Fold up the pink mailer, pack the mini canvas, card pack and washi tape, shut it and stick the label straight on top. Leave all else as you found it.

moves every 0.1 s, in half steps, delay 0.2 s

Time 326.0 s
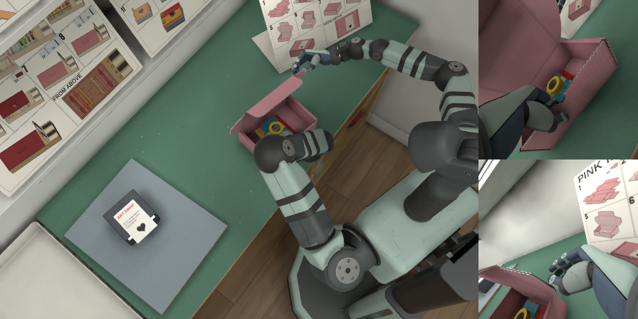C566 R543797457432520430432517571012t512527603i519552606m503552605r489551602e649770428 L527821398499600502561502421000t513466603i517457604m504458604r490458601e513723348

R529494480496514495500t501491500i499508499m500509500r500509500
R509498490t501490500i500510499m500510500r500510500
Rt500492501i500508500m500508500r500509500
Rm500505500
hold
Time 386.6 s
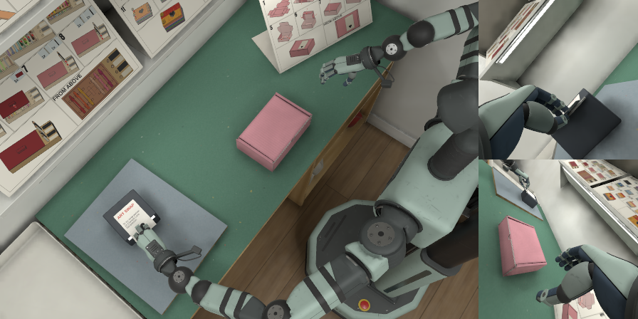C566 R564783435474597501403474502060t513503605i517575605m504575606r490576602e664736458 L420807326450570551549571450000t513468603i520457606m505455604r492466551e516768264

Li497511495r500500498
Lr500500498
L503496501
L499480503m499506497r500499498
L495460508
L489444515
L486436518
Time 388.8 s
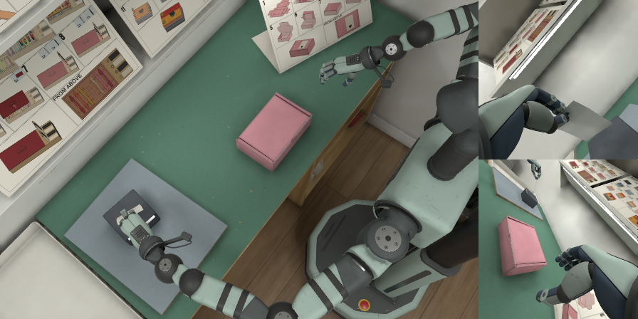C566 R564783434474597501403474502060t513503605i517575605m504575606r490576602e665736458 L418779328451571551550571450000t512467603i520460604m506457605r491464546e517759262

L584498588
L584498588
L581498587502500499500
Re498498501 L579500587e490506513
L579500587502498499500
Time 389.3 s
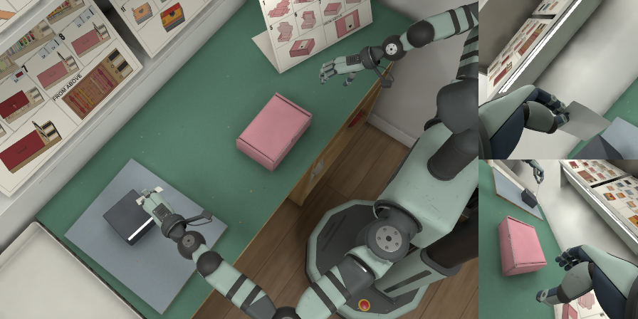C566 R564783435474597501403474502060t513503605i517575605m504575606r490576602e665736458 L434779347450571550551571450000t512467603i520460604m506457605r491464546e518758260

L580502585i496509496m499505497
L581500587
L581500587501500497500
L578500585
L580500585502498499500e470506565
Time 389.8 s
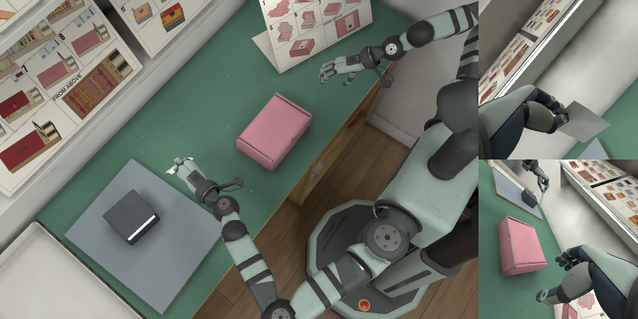C566 R564783435474597501403474502060t513503605i517575605m504575606r490576602e664736458 L454780370450571550552571452000t512467603i516459605m505457604r491464546e513759267

L581500587e466510573
L581500587e467510581
L578498585501498497500
L578502584
L578500584
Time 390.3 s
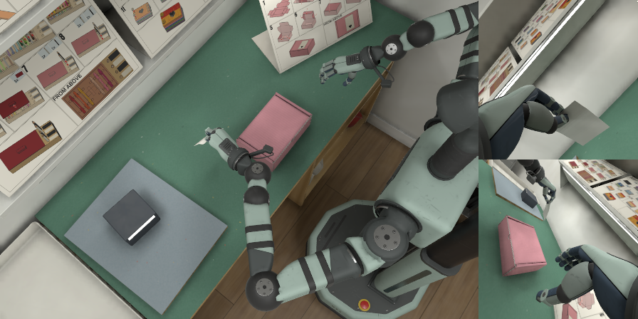C566 R563783435474597501403474502060t513503605i517575605m504575606r490576602e665736458 L474780393450571550553571453000t511467603i516459605m505457604r491464546e505760287

L580500585e489516609
L580498585502498499500e502530615
L578500584e510534614
L578500584501498497500e519528615
L574500579e527522608
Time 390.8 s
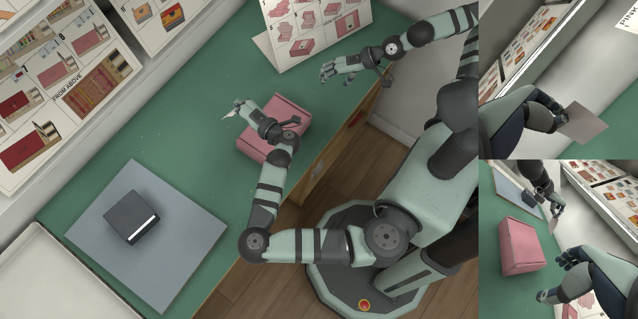C566 R564783435474597501403474502060t513503605i517575605m504575606r490576602e665736458 L494780416450571550554571455000t511467603i516459605m505457604r491464546e503765315

L547500548
L519500516t502489496i501511495m500504498
L501498497
hold
hold
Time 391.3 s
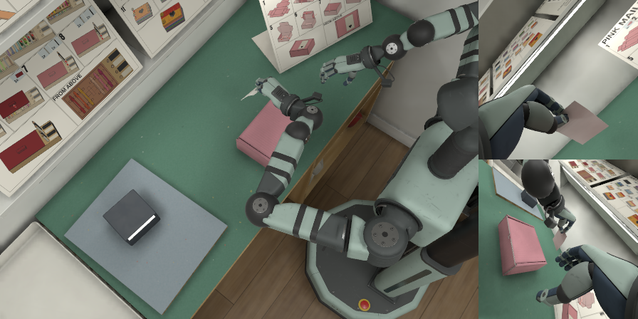C566 R564783435474597501403474502060t513503605i517575605m504575606r490576602e665736458 L507781430451571550555570455000t511467603i515459604m505458604r491464546e507768330

hold
L501498497
L500500496
hold
hold
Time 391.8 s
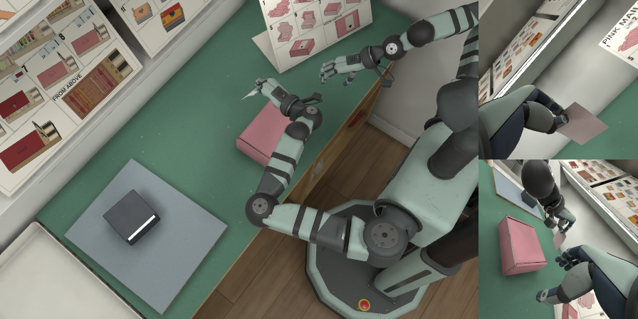C566 R564783435474597501403474502060t513503605i517575605m504575606r490576602e665736458 L506781430451571550555570455000t511467603i515460604m505458604r491464546e507768329

hold
B499499501
B493493509
B483483524
B473471540
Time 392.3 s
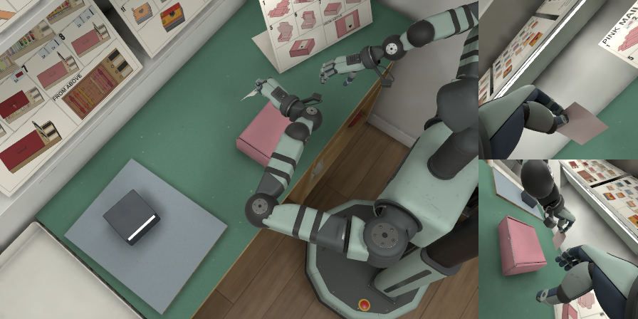C566 R564783435474597501403474502060t513503605i517575605m504575606r490576602e665736458 L506781429451571550555570455000t511467603i515460604m505458604r491464546e508768329

B467464549
B466463549
B471469541
B480480528
hold
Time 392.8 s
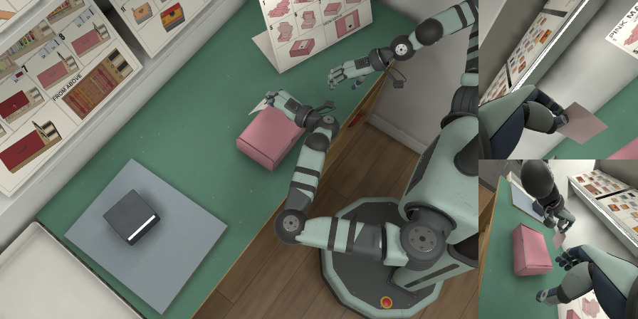C566 R572783430474596497404474487060t513503605i517575605m504575606r490576602e668736468 L517780416443571542561571464000t511467603i515460604m505458604r491464546e533768316

Lt502488496i502510496
hold
Li501509496
L511494500i499505498
Lt501488495i499502499m499505497
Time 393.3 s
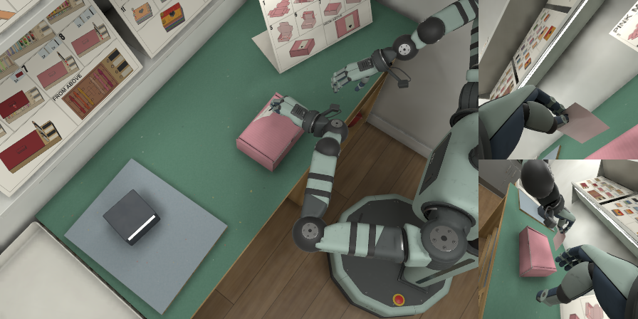C566 R572784428475597496405475484060t513503605i517575605m504575606r490576602e667736470 L516781412442571540563570466000t511467604i519461604m505457604r491464546e536768314

hold
Lt502487495i499506498m499507497
hold
hold
R464502506502494495500m500499500 L504502499504500499500
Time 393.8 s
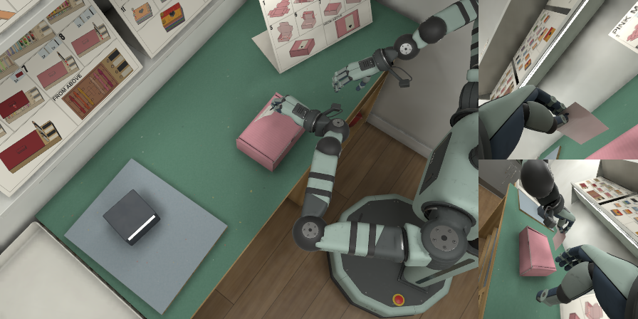C566 R573783429474597496405474484060t513503605i517575605m504575606r490576602e668736470 L517781413442571540562570466000t511467603i520460605m505457605r491464546e536768314

R423506513505486490500t500504500i500496500m500496500r500496500 L502508499507498495500
R401512515505482485500m500495500r500495500 L497512497509498495500
R401512515505482485500t500504500i500496500m500495500r500495500 L497512497510498494500
R405508515504484488500t500504500i500495500m500495500r500495500 L502508499509498495500
R408506517505484490500t500504500m500495500r500495500 L504508500509500495500t504487495m500506497
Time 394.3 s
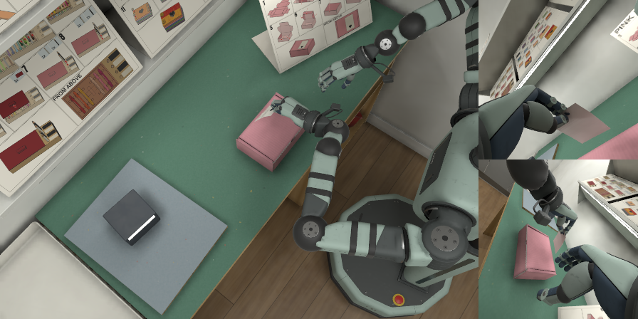C566 R557786432483599496405483475053t513506605i517572605m504571606r490572602e649726467 L517783413444571543565570470000t511467603i521460605m505457605r491464546e536766314

R408508517505484490500t500504500i500495500m500494500r500495500 L504506499
R406510517506484487500t500504500i500495500m500494500r500495500 L501500497502500499500
R405510515506484487500t500504500i500495500m500494500r500495500
R411508515504486488500t500504500i500495500m500494500r500495500
R443504509503492492500t500504500i500495500m500494500r500495500
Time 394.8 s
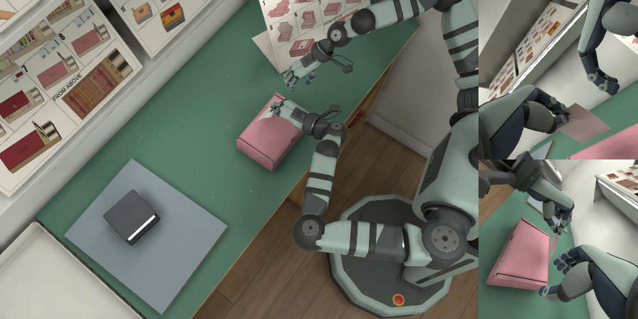C566 R533788437496600499409495460040t513511605i517565605m504563606r490565602e622723456 L517785413446570546567569474000t511467603i521460605m505457605r491464546e536765314

Rt500504500i500494500m500494500r500495500
R503496501501500502500t500505500i500494500m500494500r500495500
Rt500505500i500494500m500494500r500495500 Lt504487495i496507497
Rt500505500i500494500m500494500r500495500
R499500498t500505500i500494500m500494499r500495500
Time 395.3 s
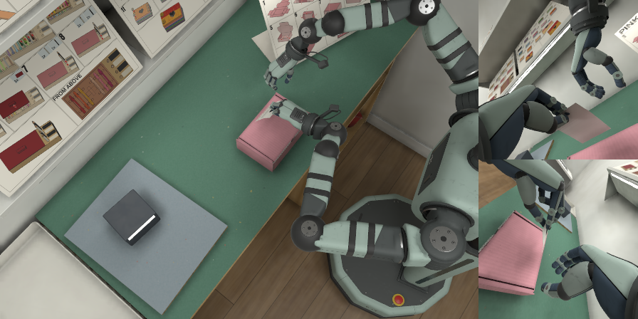C566 R523789439500600500411500455025t513518605i517556606m504554606r490557602e614725451 L517784413446570546567569474000t511467603i521460605m505457605r491464546e536765314

Rt500505500i500494500m500494499r500495500
Rt500506500i500494500m500494500r500494500 Lt505487495i498508496
R501498497t500506500i500494500m500495500r500494500
Rt500506500i500493500m500496500r500494500 L506498498
Rt500506500r500494500
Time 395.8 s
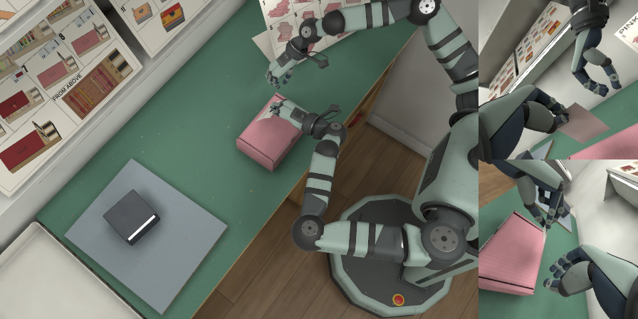C566 R523790439500600500411500455008t513525605i517548606m504545606r490549602e613725451 L517785413446570546567569474000t511467603i519460605m505457605r491464546e536765314

Rt500506500
R501498497t500506500
Rt500505500
R500500496t501515494i499491497m500496498 L500506500498498501500
R499504492t503526487i499484493m500493496 L498522505494498502500
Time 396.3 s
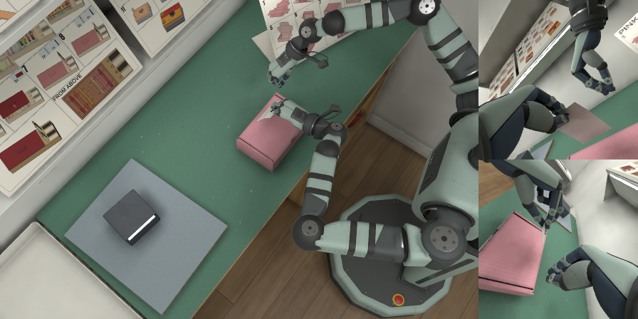C566 R523789438500600500411500455000t513533605i517543606m504542605r490542603e613725451 L518785413446570546567569474000t511467603i519460605m505457605r491464546e536765314

R496508489t502518491i499488495m500495497 L498532505495498504500
R496508489t502511496i500491497m500498499 L502532499
R496508489t501502499i501496499m501500500 L509528490501500502500
R497508486t501500499i501498499m500501500 L520524486
R497508486t501500499 L523522482503500503500
